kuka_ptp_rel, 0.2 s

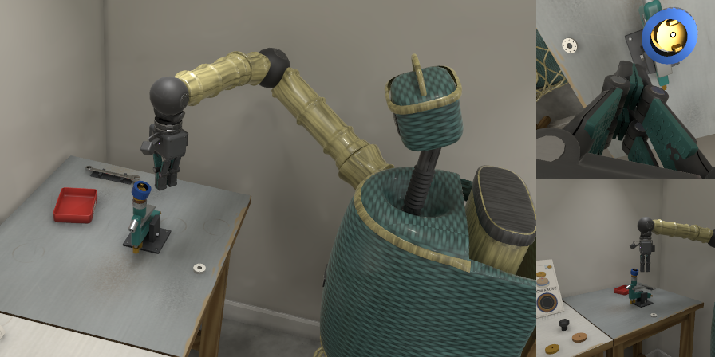R joints 115 34 90 108 -66 -97 -158, 629 -36 221, 0 -1 -100, 80 -59 0, 0. Torso joints 483. Camera 244 1119 1033, 10 -84 -54, -97 -20 13

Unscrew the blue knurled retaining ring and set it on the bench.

PTP_REL {A1 1.45, A2 0.22, A3 -0.16, A4 -0.26, A5 0.52, A6 1.00, A7 5.10}
GRIP(40.0)
